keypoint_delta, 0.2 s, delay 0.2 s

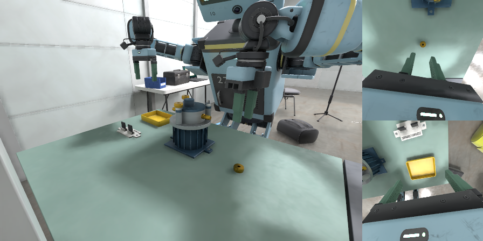R -163 88 780, 0 100 0, -76 0 65, 110. L 159 144 403, -2 100 -1, 81 2 58, 38. Base. Camera 311, 0 36 93, 100 1 0

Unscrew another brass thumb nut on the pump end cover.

R500501500 L452461529512499460491500540 B500500500
